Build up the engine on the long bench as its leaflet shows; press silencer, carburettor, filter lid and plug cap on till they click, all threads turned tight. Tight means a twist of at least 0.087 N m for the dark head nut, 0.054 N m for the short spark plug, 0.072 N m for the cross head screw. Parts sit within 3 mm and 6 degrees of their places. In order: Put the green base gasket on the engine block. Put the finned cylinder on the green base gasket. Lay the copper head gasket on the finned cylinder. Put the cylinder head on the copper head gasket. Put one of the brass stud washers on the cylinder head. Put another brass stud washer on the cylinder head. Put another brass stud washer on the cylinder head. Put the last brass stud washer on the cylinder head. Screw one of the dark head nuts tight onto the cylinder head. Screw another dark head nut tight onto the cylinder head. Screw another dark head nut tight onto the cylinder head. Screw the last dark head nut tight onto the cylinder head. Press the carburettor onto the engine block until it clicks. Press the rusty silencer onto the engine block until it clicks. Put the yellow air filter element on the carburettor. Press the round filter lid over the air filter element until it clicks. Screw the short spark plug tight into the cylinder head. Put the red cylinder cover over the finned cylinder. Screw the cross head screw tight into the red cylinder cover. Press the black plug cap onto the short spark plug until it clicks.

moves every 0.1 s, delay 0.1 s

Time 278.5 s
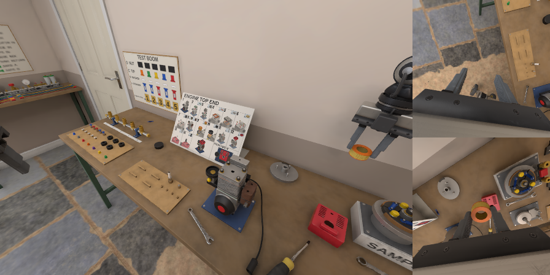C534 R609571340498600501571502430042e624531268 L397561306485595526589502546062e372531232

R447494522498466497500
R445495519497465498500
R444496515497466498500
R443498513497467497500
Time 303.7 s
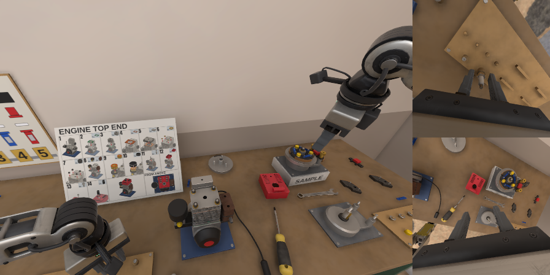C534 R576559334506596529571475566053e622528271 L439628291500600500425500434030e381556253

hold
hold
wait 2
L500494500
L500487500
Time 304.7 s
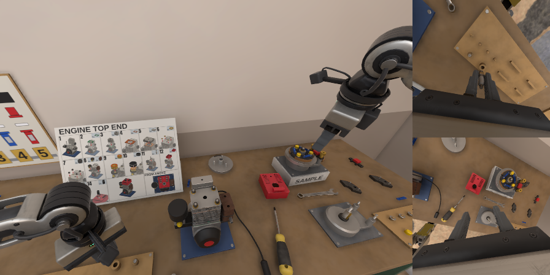C534 R576559334506596529571475566053e622528271 L441614291500600501427500432015e380552253

L531452513499485500500e519488536
L538457516499482500500e525486542
L542462517500480500500
L546467518500479500500
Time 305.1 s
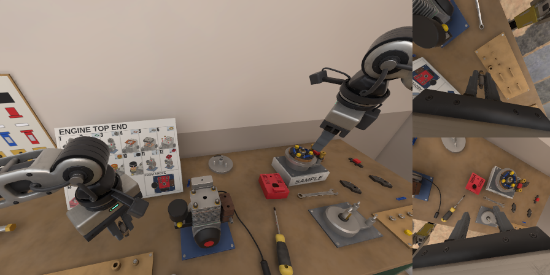C534 R576560334506596529571475566053e622528271 L455594297500600500446500416015e387547267

L549471520500479500500
L550475520500479500500e545481536
L552479521501480500500e547476531
L552483521501483499500e549479526
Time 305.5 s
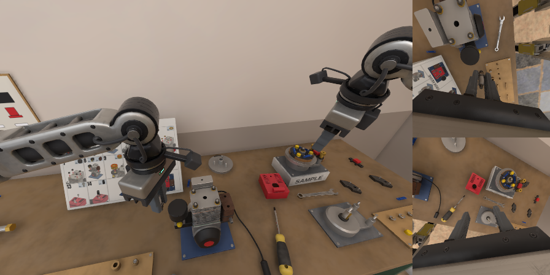C534 R576560334506596529571475566053e622528271 L476582306499600499474499403015e406541285

L551490520500487499500
L545497519500490499500
L531504513
L516508507
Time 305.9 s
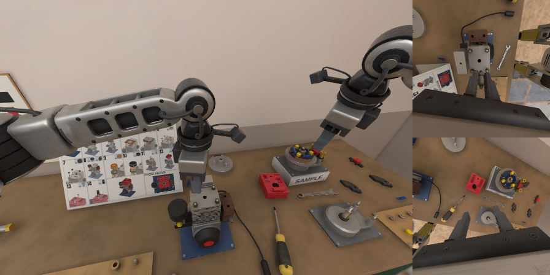C534 R576559334506596529571475566053e622528271 L497578314500600499492499400015e427534294

L505507503501500500500
L501503502
hold
hold
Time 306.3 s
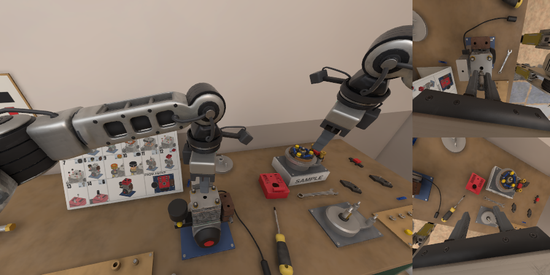C534 R576559334506596529570475566053e622528271 L500581315500600500493500400015e431535295

L500504499
L500507499
L500510500
L500511500500500499500
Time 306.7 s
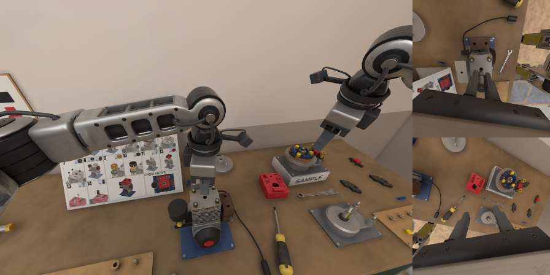C534 R576559334506596529571475566053e622528271 L500583315500600500493500400015e431536295

L500509500
L500505500
L499502500
L499501500
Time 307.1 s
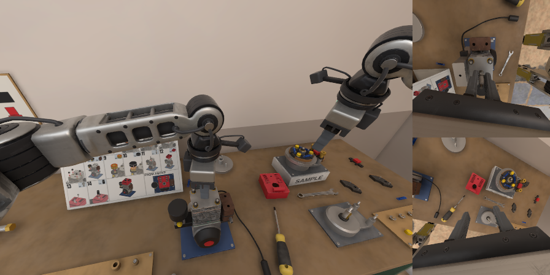C534 R576559334506596529571475566053e622528271 L500586315501600500492500400015e431538295

hold
hold
L500502500
L500504500
L500504500
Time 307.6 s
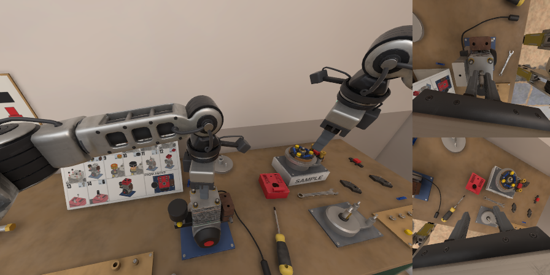C534 R576559334506596529571475566053e622528271 L500586315501600500493500400015e430538295

L500503500
L500502500
L500502500500504500500
L500502500500523500500
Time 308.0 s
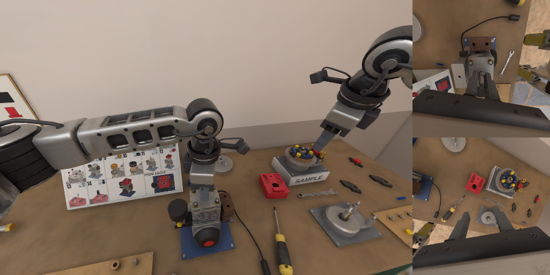C534 R576559334506596529571475566053e622528271 L500588315501600500493500400015e430539295

L500502500500543500500
L500502500500553500500
L500502500500555500500
L500502500500555500500
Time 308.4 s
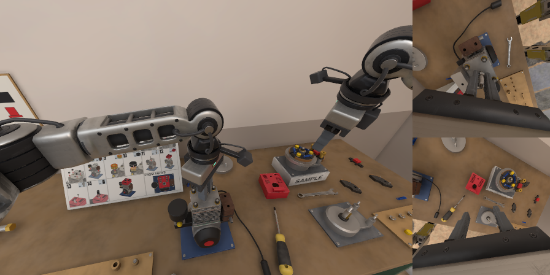C534 R576559334506596529571475566053e622528271 L500588315500600500443500418015e431538295

L500502500500555500500
L500502500500555500500
L500502500500556500500
L500502501500556500500
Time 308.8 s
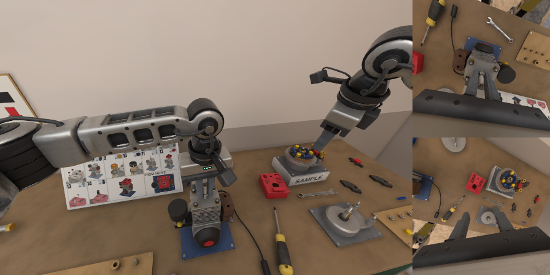C534 R576559334506596529571475566053e622528271 L500588315500600500401500485015e431538295

L500502501500555500500
L500502501500555500500
L500502500500556500500
L501502500500556500500
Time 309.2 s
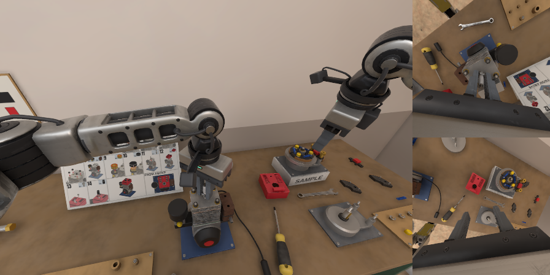C534 R576559334506595529571475566053e622528271 L500588315499600500421500562015e431537295

L501502500500555500500
L501502500500555499500
L501502500500556499500
L501502500500556500500
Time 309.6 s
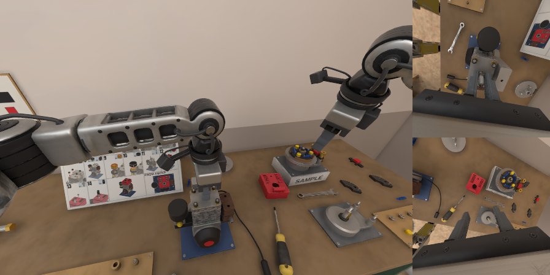C534 R576559334506596529571475566053e622528271 L500588315499600500492500600015e431537295

L501502500500555500500
L501502500500555500500
L501502500500556500500
L501502500499556500500
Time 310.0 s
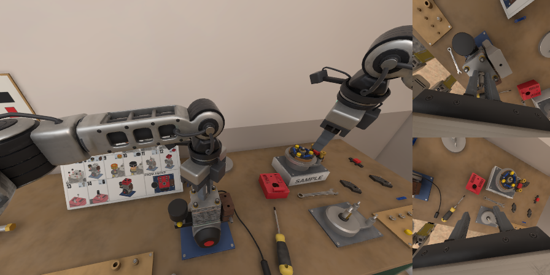C534 R576559334506596529570475566053e622528271 L500588315499600501567500574015e431536295

L501502499500555500500
L501502499500555500500
L501502499499556500500
L500502499499556500500
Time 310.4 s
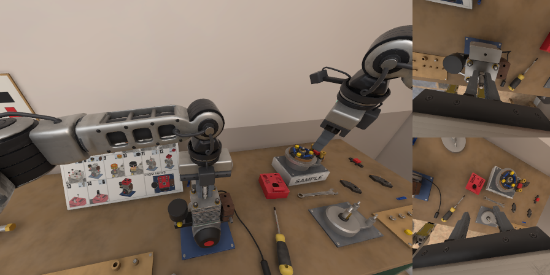C534 R576559334506596529570475566053e622528271 L500588315500600501600500502015e431536295

L500502499500555500500
L500502499500555500500
L500502499499552500500
L500502499500533500500
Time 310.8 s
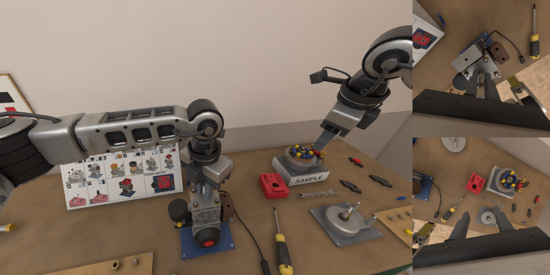C534 R576559334506596529571475566053e622528271 L500588315500600501570500428015e430536295

L500502499500512500500
hold
hold
L500501500499477501510
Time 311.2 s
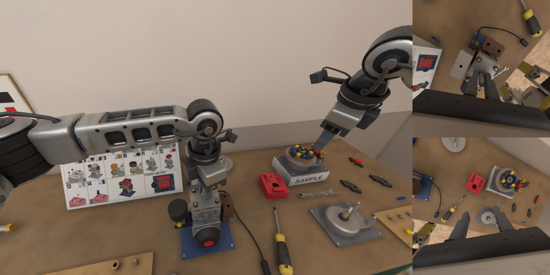C534 R576559334506596529571475566053e622528271 L500588315501600501546500411015e430536295

L500500499499452500509
L500500500500442500500
L500500500500442500500
L500500500500442500500
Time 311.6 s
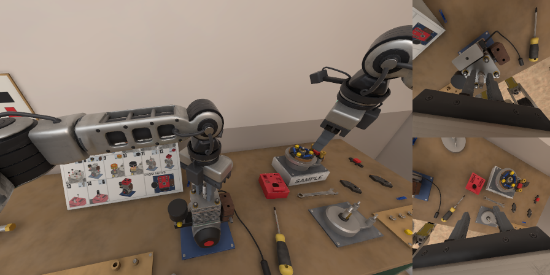C534 R576559334506596529571475566053e622528271 L500588315500600500586500450024e430536295

L500500500500442500500
L500500500500442500500
L501500500500442500500
L501500500500441500500
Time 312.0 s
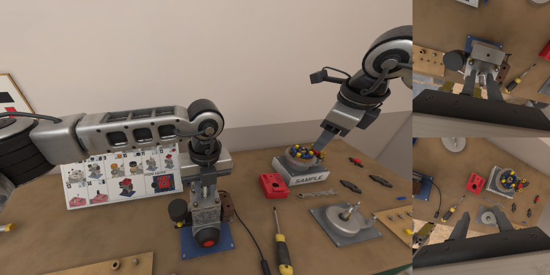C534 R576559334506596529571475566053e622528271 L500588315500600500594500533024e431536295

L500500500500441500500
L500500500500442500500
L500500500500442500500
L500500500500442500500
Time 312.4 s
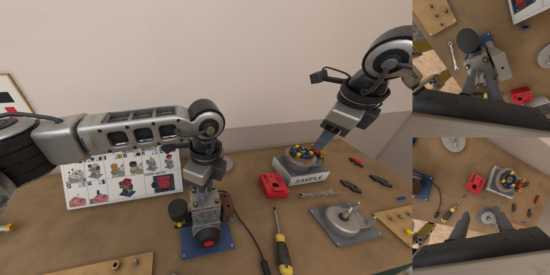C534 R576559334506596529570475566053e622528271 L500588315499600500535500594024e431536295

L500500500500442500500
L500500500500442500500
L500500500500441500500
L499500500500441500500
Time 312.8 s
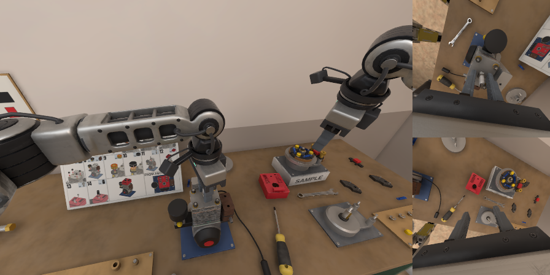C534 R576559334506596529570475566053e622528271 L500588315500600500451500587024e431536295

L499500500500442500500
L500500500500442500500
L500500500500442500500
L500500500500442501500
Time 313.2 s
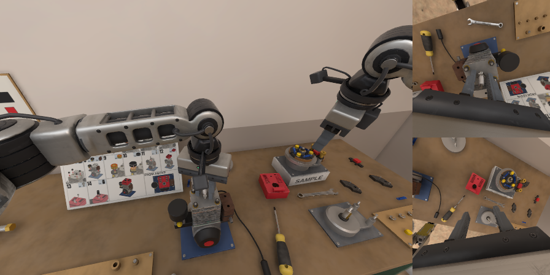C534 R576559334506596529571475566053e622528271 L500588315500600500402500518024e430536295

L500500500500442501500e501504500
L500500500500442500500
L500501500500445500500
L500500500500466500500
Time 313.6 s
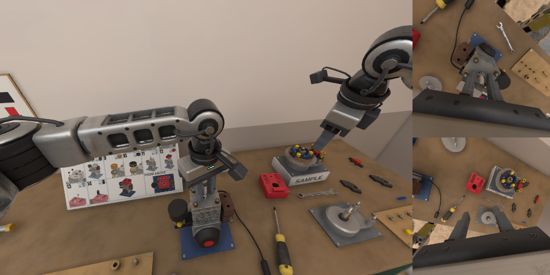C534 R576559334506596529571475566053e622528271 L500588315500600500423500436024e431538295

L500500500500492500483
L500500500500522500500
L500500500500546500500
L500500500500557500500
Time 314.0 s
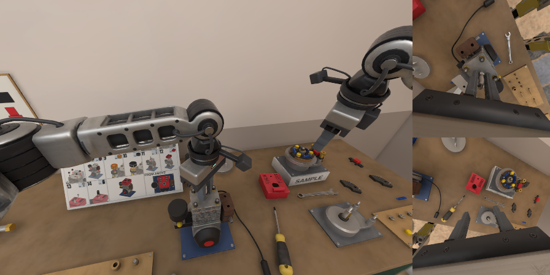C534 R576559334506596529571475566053e622528271 L500588315500600500434500425015e430538295

L500500500500558500500
L500500500500558500500
L500500500500559500500
L500500500500559500500
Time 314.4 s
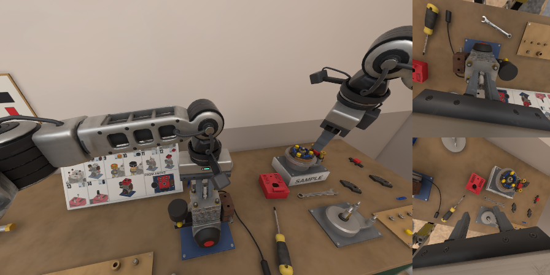C534 R576559334506596529571475566053e622528271 L500588315500600500400500500015e431537295

L500500500500559500500
L500500500500558500500
L501500500500558500500
L501500500500559500500
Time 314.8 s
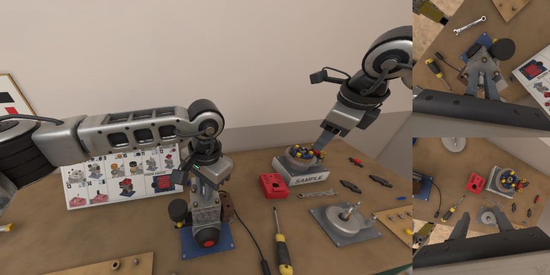C534 R576559334506596529571475566053e622528271 L500588315500600500437500577015e431537295

L501500500500559500500
L501500500500558500500
L501500500500558500500
L501500500500559500500
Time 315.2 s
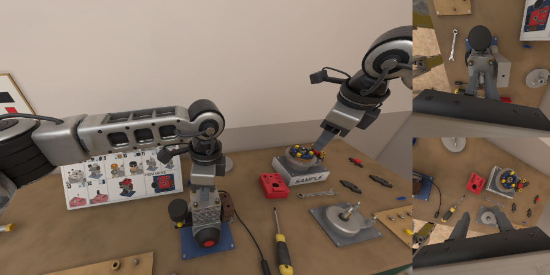C534 R576559334506596529570475566053e622528271 L500588315499600500519500598015e431536295

L501500500500559500500
L501500500500558500500
L501500500500558500500
L501500499500559500500
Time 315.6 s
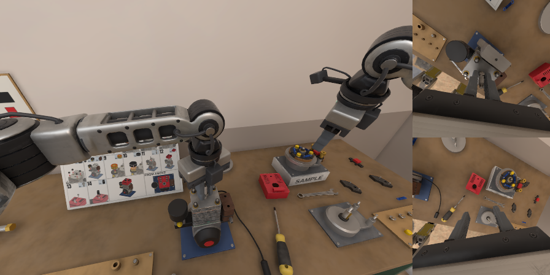C534 R576559334506596529570475566053e622528271 L500588315500600500587500549015e431536295

L501500499500559500500
L500500499500558500500
L500500499500558500500
L500500499500559500500
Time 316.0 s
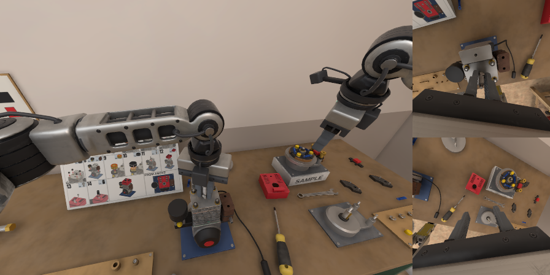C534 R576559334506596529571475566053e622528271 L500588315500600501593500464015e430536295

L500500499500555500500
L500500500500534500500
L500500500500512500500
hold
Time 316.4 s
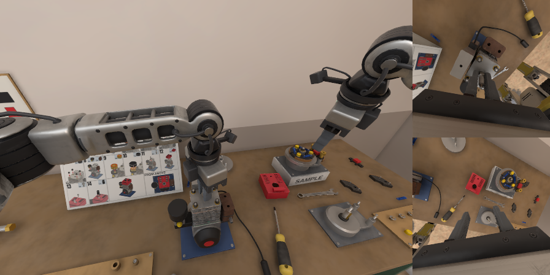C534 R576559334506596529571475566053e622528271 L500588315500600500546500411015e430536295

hold
L500500499500476500510
L500500499500452500509
L500500500499442500500
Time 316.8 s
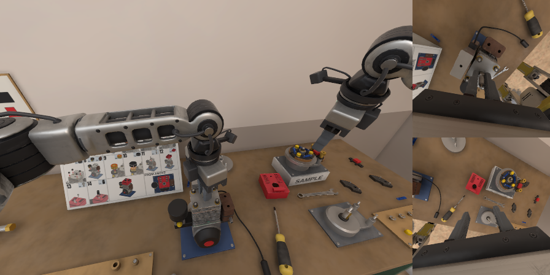C534 R576559334506596529571475566053e622528271 L500588315500600500556500417016e430536295

L500500500500441500500
L500500500500441500500
L500499500500442500500
L500499500500442500500
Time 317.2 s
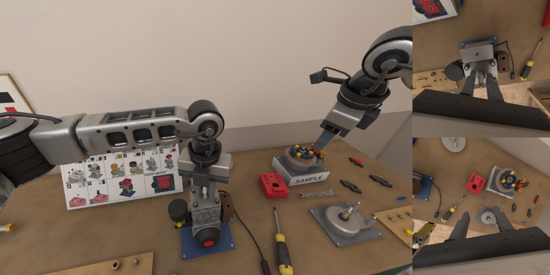C534 R576559334506596529571475566053e622528271 L500588315500600500599500490024e430536295

L500500501500441500500
L500500501500441500500
L500500500500442500500
L500500500500442500500
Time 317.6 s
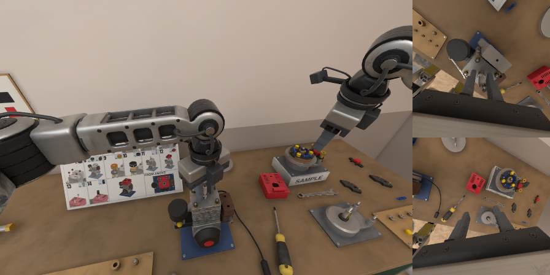C534 R576559334506596529571475566053e622528271 L500588315499600500571500570024e431536295

L500500500500441500500
L500500500500441500500
L500500500500442500500
L500500500500442500500
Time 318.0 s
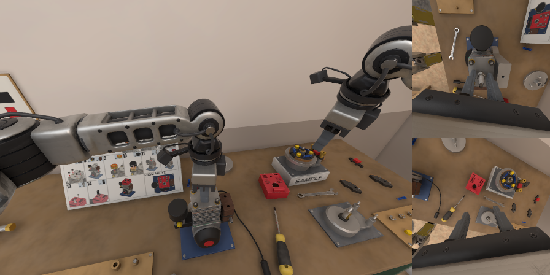C534 R576559334506596529571475566053e622528271 L500588315499600500492500600024e431536295

L500500500500442500500
L500500500500441500500
L500500500500441500500
L500500500500442500500
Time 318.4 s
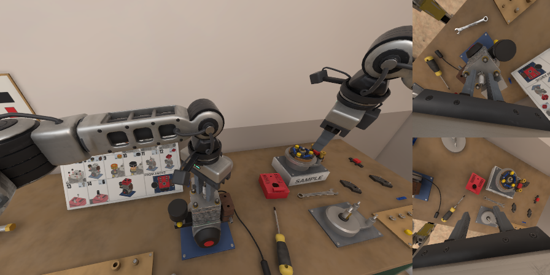C534 R576559334506596529571475566053e622528271 L500588315500600499418500558024e431536295

L500500500500442500500
L500500500500441501500
L500501500500441501500e501504500
L500501500500442500500
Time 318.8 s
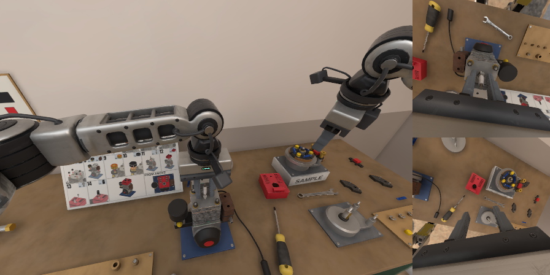C534 R576559334506596529571475566053e622528271 L500588315500600500403500474024e431536295

L500500499500446500500
L500499500500466500500
L500500500500492500483
L500500500500522500500
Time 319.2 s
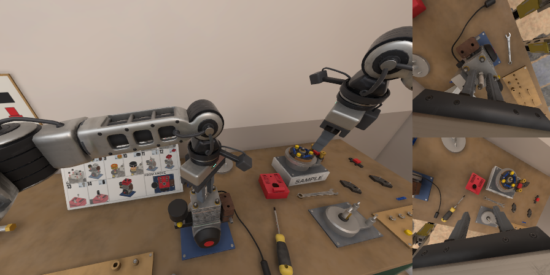C534 R576560334506596529571475566053e622528271 L500588315500600500445500417024e431538295

L500500500500546500500
L500500500500557500500
L500500500500558500500
L500500500500558500500
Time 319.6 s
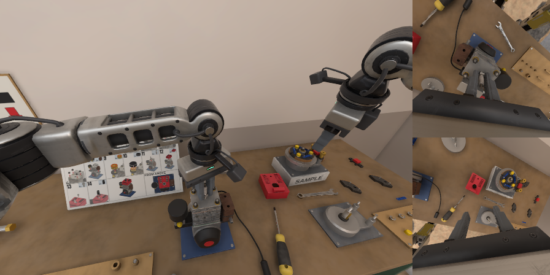C534 R576560334506596529571475566053e622528271 L500588315500600500409500458015e431538295

L500500500500559500500
L500500500500559500500
L500500500500558500500
L500500500500558500500
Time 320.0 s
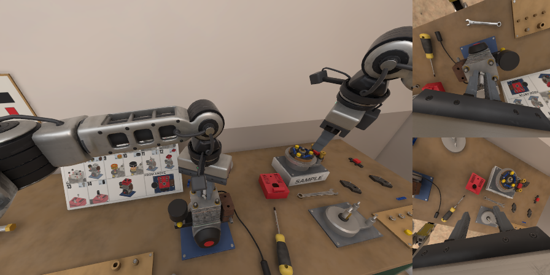C534 R576559334506596529571475566053e622528271 L500588315500600500410500543015e431537295

L501500500500558500500
L501500500500558500500
L501500500500559500500
L501500500500559500500
